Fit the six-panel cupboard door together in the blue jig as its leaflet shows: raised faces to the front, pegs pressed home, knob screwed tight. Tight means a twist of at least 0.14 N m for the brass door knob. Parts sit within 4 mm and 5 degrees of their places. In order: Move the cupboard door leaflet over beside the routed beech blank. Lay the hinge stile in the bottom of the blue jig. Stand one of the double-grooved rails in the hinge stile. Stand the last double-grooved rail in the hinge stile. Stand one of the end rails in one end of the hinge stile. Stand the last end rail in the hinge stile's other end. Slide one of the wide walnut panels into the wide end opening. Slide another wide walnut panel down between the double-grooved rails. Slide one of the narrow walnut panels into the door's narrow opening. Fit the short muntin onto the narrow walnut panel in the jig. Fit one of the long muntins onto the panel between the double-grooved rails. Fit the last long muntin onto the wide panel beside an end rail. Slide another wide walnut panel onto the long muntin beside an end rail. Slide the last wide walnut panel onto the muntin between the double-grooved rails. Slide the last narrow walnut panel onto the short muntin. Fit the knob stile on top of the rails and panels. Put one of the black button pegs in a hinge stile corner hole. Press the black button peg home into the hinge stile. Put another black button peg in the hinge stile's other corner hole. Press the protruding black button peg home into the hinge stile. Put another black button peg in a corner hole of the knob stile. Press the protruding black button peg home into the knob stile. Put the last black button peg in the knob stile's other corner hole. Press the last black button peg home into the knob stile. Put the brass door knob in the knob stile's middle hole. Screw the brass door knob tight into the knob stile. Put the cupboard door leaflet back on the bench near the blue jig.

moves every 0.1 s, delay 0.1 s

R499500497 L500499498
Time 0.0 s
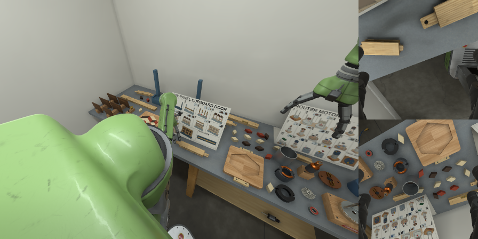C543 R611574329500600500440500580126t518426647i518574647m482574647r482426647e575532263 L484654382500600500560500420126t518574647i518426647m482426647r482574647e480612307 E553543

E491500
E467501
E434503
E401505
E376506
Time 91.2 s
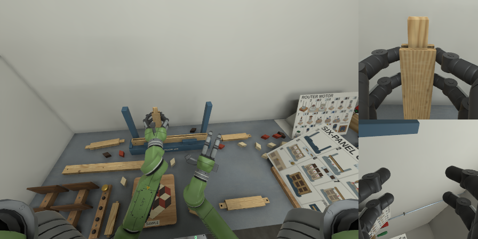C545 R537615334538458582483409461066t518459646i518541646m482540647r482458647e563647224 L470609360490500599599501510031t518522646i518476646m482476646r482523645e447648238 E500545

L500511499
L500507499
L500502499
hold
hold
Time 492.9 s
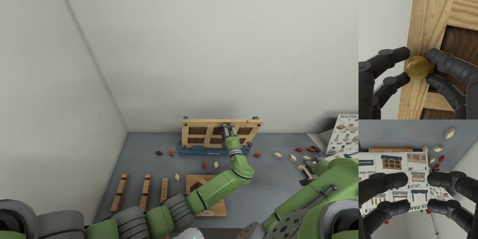C545 R635624296553579530476480595020t518482631i518518630m482518631r482482630e554628246 L564632365500500600515599500020t518518647i518482647m482482647r482518647e495632266 E500545

Lt500495500i500505500m500505500r500495500
Lt500495500i500505500m500505500r500495500
Lt500495500i500505500m500505500r500495500
Lt500495500i500505500m500506500r500495500
Lt500497500i500501500m500500499r500497500
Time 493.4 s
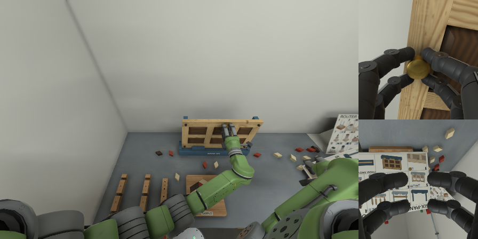C545 R635624296553579530476480595020t518482631i518518630m482518631r482482630e554628247 L564632365500500600515599500006t519511647i518488647m482488647r482512647e495632266 E500545

Lt500496498i500507497m500507497r500493497
Lt500492496i500513494m500514494r500487494
Lt500489494i500518491m500519491r500483491
L498499499500500504500i500515492m500517492r500484492
L498499499500500521500i500514493m500517492r500484492
L499499499501500541500
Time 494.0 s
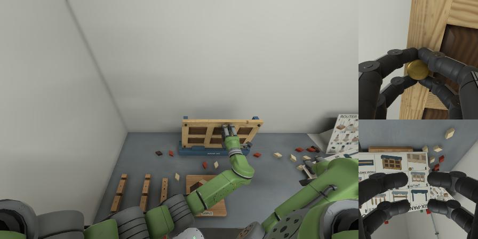C545 R635624296553579530476480595020t518482631i518518630m482518631r482482630e555628246 L564632365500500600509600500000t519506645i518493645m482493645r482508645e495632266 E500545

L499499499501500551500
L499500499500500552500m500514494
L499500499500500552500
L499500498500500552500
L499500498500500553500
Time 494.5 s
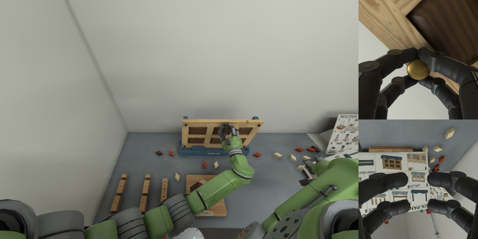C545 R635624296553579530476480595020t518482631i518518630m482518631r482482630e555628247 L564632365500500600426567500000t519506645i518493645m482493645r482508645e495631266 E500545

L498500499500500552500
L498500499500500552500
L498499499500500553500
L499499499500500553500
L499499499501500553500
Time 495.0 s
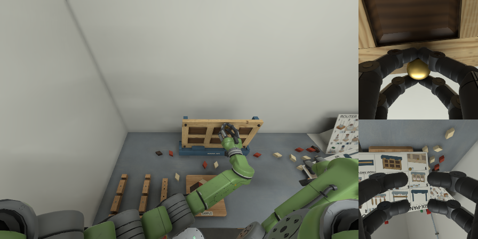C545 R635625296553579530476480595020t518482631i518518630m482518631r482482630e554628247 L564632365500500600403477500000t519506645i518493645m482494645r482508645e495629266 E500545

L498499499501500552500
L498499499500500553500
L498499499500500552500
L499499498500500552500
L499499498501500553500
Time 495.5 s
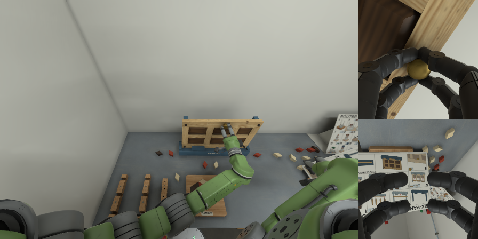C545 R635625296553579530476480595020t518482631i518518630m482518631r482482630e554628246 L564632365500500600464407500000t520506645i518493645m482494645r482508645e495627266 E500545

L499499499501500552500
L499498499500500552500e502488501
L499498499500500552500
L499499498501500553500
L499499498501500553500
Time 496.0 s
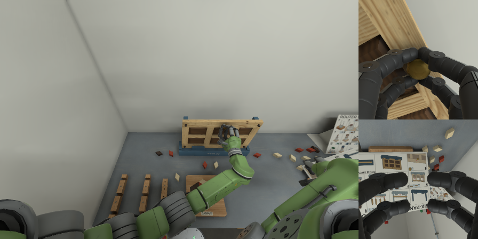C545 R635625296553579530476480595020t518482631i518518630m482518631r482482630e554628246 L564633365500500600556417500000t520506645i518493645m482494645r482508645e496623266 E500545

L499498498500500552500
L499499499500500553500
L499499499501500552500
L499499499501500549500
L499499499500500531500
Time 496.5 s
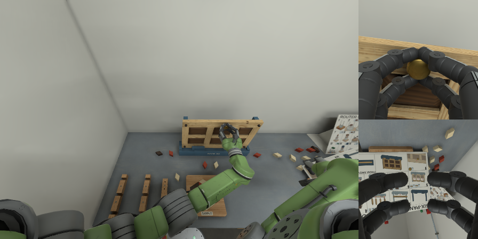C545 R635625296553579530476480595020t518482631i518518630m482518631r482482630e554628246 L564633365500500600600499500000t520506645i518493645m482494645r482508645e497618267 E500545

L499499499500500512500
hold
hold
L499499498500500499500i500514494r500486494
Lt499497498i500508496m500507496r500491496
Lt499505501i500498500m500497500r500502500
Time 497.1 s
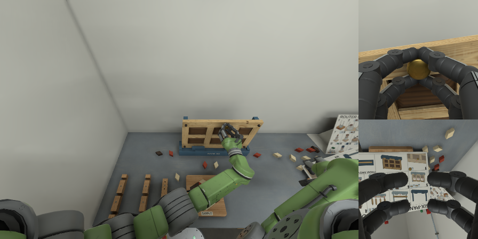C545 R635625296553579530476480595020t518482631i518518630m482518631r482482630e554628246 L564633365500500600598517500000t520506645i518493645m482494646r482508645e497616267 E500545

Lt499511502i500491501m500490501r500509501
Lt499511502i500489501m500489501r500510501
Lt499510501i500489501m500489501r500510501
Lt500504501i500494501m500495501
Lt500501500i500499500m500499500r500501500
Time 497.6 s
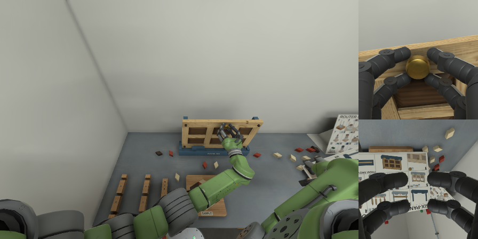C545 R635625296553579530476480595020t518482631i518518630m482518631r482482630e554628246 L564633365500500600598517500021t518518647i518482646m482482647r482518646e497617267 E500545

L498499499500500499500t500499500i500501500
L498499499500500492500
L499499500500500482500
L499499500500500466500
L499499499500500452500
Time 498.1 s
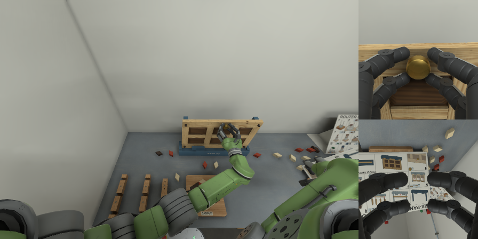C545 R635625296553579530476480595020t518482631i518518630m482518631r482482630e554628246 L564633366500500600600499500020t519518647i518482646m482482647r482518646e497617267 E500545

L498500498500500446500
L499499498500500445500
L499499499500500445500
L499499499500500445500
L498499499500500445500
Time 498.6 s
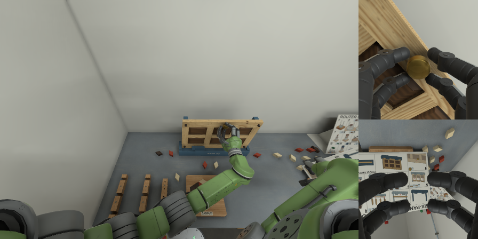C545 R635625296553579530476480595020t518482631i518518630m482518631r482482630e554628246 L564633365500500600554416500020t519518647i518482646m482482647r482518646e496623267 E500545

L498499499500500445500
L499499499499500444500
L499499499499500445500
L499499499500500445500
L499499499500500445500
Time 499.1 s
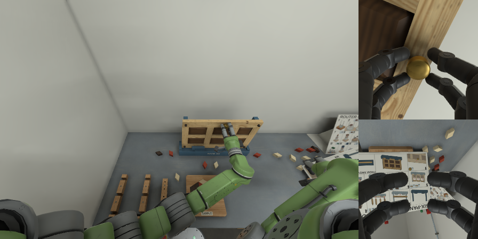C545 R635625296553579530476480595020t518482631i518518630m482518631r482482630e554628246 L564633366500500600457410500020t519518647i518482646m482482647r482518646e495627266 E500545

L499499499500500445500
L499499498500500445500
L498499498500500444500
L499499499500500445500
L499499499500500444500
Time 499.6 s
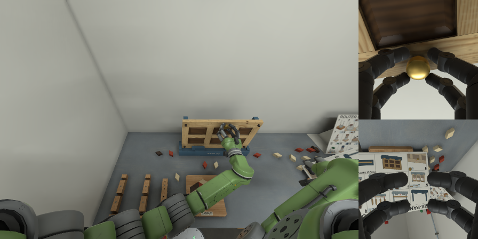C545 R635625296553579530476480595020t518482631i518518630m482518631r482482630e554628246 L564633365500500600401490500020t519518647i518482646m482482647r482518646e495629266 E500545

L499499499500500444500
L499499499500500445500
L498498499500500445500
L498499498500501445500
L499499499500501444500
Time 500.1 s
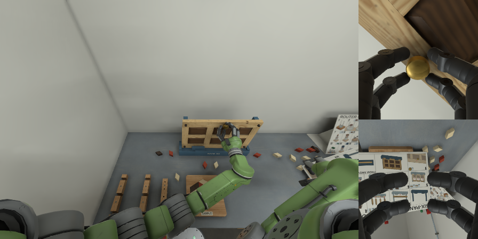C545 R635625296553579530476480595020t518482631i518518630m482518631r482482630e554628246 L564633365500500600439579500020t519518647i518482646m482482647r482518646e495631266 E500545

L499500499500500445500
L499499499499500449500
L499499498500500468500
L498499499500500487500
hold
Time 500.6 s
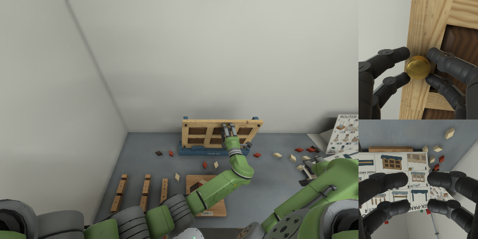C545 R635625296553579530476480595020t518482631i518518630m482518631r482482630e554628246 L564633365500500600514599500020t519518647i518482646m482482647r482518646e495632266 E500545

hold
Lt500497500i500502500m500503500r500498500
Lt500495500i500504500m500505500r500496500
Lt500495500i500504500
Lt500495500i500504500m500505500r500496500
Lt500495500i500504500m500505500r500496500
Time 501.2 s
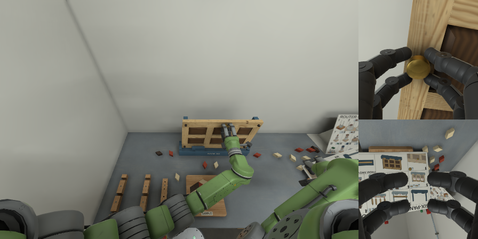C545 R635625296553579530476480595020t518482631i518518630m482518631r482482630e554628246 L564633366500500600515599500013t519514647i518485646m482486647r482515646e495632266 E500545

Lt500495500i500504500m500505500r500496500
Lt500500499i500505500m500505500r500496500
Lt500501499i500499500m500500499r500496500
Lt500495498i500505498m500506497r500496498
Lt500487495i500513494m500514493r500488494
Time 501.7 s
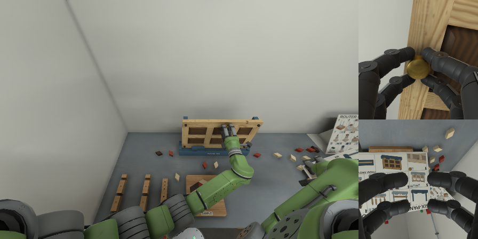C545 R635625296553579530476480595020t518482631i518518630m482518631r482482630e554628246 L564633366500500600515599500007t519512647i518488647m482490647r482511647e495632266 E500545

L499499499500500504500t500484494i500519491m500519491r500483491
L499499499500500521500
L499499498500500540500t499489495
L499500498501500550500t499489495i500517492m500516492r500485493
L499500499501500553500t498488493i500520490m500518490r500483491
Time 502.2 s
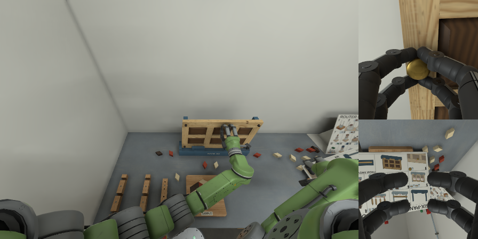C545 R635625296553579530476480595020t518482631i518518630m482518631r482482630e554628246 L564633365500500600484599500000t520505645i518491645m482494645r482507644e495632266 E500545

L499500499500500553500t498486493i500522489m500521489r500481490
L499499499500500552500t498485492i500523488m500522488r500480489
L499500499500500553500r500479489
L499500499500500553500i500523488
L499500499500500552500
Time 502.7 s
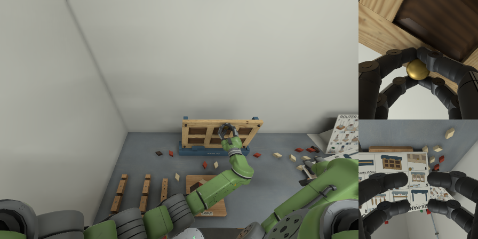C545 R635625296553579530476480595020t518482631i518518630m482518631r482482630e554628246 L564633366500500600410543500000t520504645i518492645m482495645r482507644e495630266 E500545

L498500499500500553500
L498500499501500553500
L498500499501500553500
L499500499500500552500
L498499499500499552500
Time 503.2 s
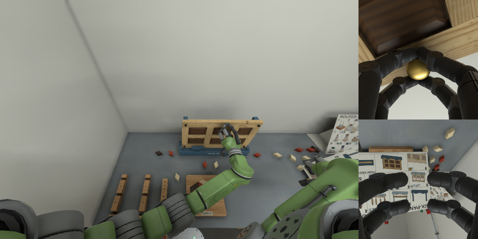C545 R635625296553579530476480595020t518482631i518518630m482518631r482482630e554628247 L564633366501500600413450500000t520504645i518492645m482495645r482507644e495629266 E500545

L498499498500500553500
L499499499500500553500
L499499499501500552500
L498499499501500552500
L498499498500500552500
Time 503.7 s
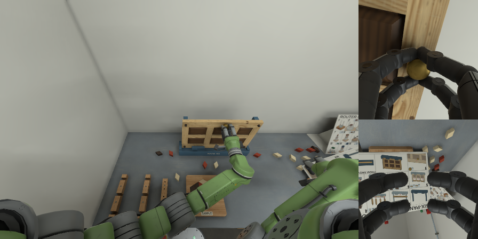C545 R635625296553579530476480595020t518482631i518518630m482518631r482482630e554628246 L564633366500500600492400500000t520504645i518492645m482495645r482507644e496626266 E500545

L499499499500500553500
L499499499501500553500t498488493i500521489m500518489r500480490
L498499499501500553500t498487492i500524487m500520488r500477488e502488501
L499498498500500553500t498487493
L499497498500500553500
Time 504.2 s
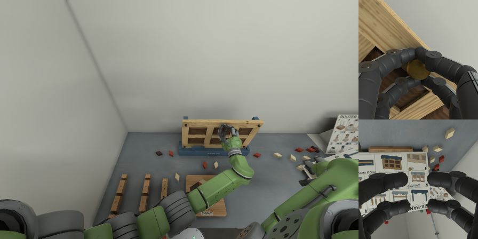C545 R635625296553579530476480595020t518482631i518518630m482518631r482482630e554628246 L564633365500500600577437500000t520501644i518491645m482499644r482509645e496622267 E500545

L499498498501500553500
L499499499501500549500t498490494i500523488m500515491r500477488
L500499499500500531500t498492495i500520490m500513493r500479490
L499499499500500512500t498493497i500518492m500511495r500482492
Lt498492496i500521490m500513493r500479490
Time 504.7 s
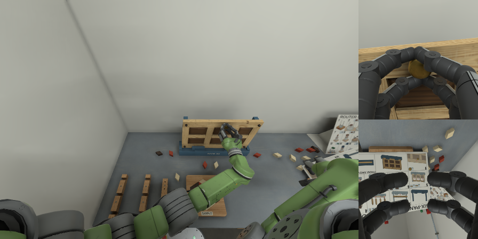C545 R635625296553579530476480595020t518482631i518518630m482518631r482482630e554628246 L564633366500500600599515500000t520501644i518491646m482499643r482509646e497617267 E500545

Lt498490494i500523488m500516491r500476488
Lt499489494i500524488m500517490r500476487
Lt499497497i500515492m500508495r500485492
Lt499513501i500498498m500490501r500502498
Lt499518502i500486501m500477503r500514501
Lt499522503i500484501m500476503r500515501
